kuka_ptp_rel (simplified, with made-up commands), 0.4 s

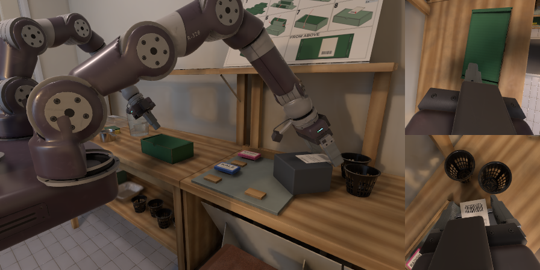R joints 22 57 -6 83 -42 17 56, 619 -459 892, 42 -38 -82, -66 -75 1, 81. L joints 16 17 46 77 54 46 -155, 515 182 910, 28 -52 -81, -94 4 -35, 0. Torso joints 658. Base. Camera -78 -604 1134, 72 64 -27, 66 -75 -3

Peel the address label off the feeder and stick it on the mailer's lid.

R: PTP_REL {A1 -0.56, A2 -0.69, A3 0.55, A4 0.47, A5 -1.21, A6 2.54, A7 5.72}
R: GRIP(81.0)
L: GRIP(0.5)
